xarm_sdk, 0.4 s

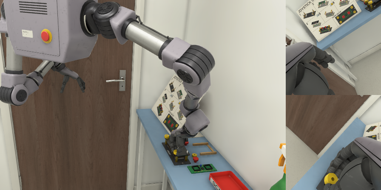R 222 -468 883, -1 0 -100, 69 73 -1, 17, tips 14 31 124, 22 63 125, 5 64 125, -12 43 56, -28 41 51. L 320 189 1018, 0 -1 -100, -70 72 0, 96, tips 15 12 123, 26 -105 124, 5 -106 125, -16 -106 122, -40 -102 103. Base. Camera -721 -684 1484, 87 37 -34, 41 -91 6
right.set_servo_cartesian([221.6, -467.9, 882.7, -179.6, -0.2, 136.7])
right.set_gripper_position(149)
right.move_thumb(14.1, 31.3, 124.0)
right.move_index(21.9, 62.7, 125.3)
right.move_middle(5.0, 63.6, 124.9)
right.move_ring(-11.8, 42.8, 55.9)
right.move_little(-27.8, 40.6, 51.1)
left.set_servo_cartesian([319.8, 189.5, 1018.4, -179.8, -0.3, -135.8])
left.set_gripper_position(850)
left.move_thumb(15.0, 12.0, 123.1)
left.move_index(25.9, -105.4, 124.4)
left.move_middle(5.0, -106.2, 125.3)
left.move_ring(-16.1, -106.4, 121.7)
left.move_little(-39.7, -102.0, 103.2)
base.move(0.0, 0.0, 0.0)

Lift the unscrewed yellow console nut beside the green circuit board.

right.set_servo_cartesian([204.8, -458.8, 877.7, -179.9, 0.0, 120.2])
right.set_gripper_position(16)
right.move_thumb(16.1, 49.6, 118.5)
right.move_index(20.9, 52.9, 122.4)
right.move_middle(5.0, 54.9, 121.4)
right.move_ring(-11.7, 42.9, 55.9)
right.move_little(-27.7, 40.7, 51.1)
left.set_servo_cartesian([319.9, 189.5, 1018.6, -179.9, -0.2, -135.8])
base.move(0.0, -0.1, 0.0)
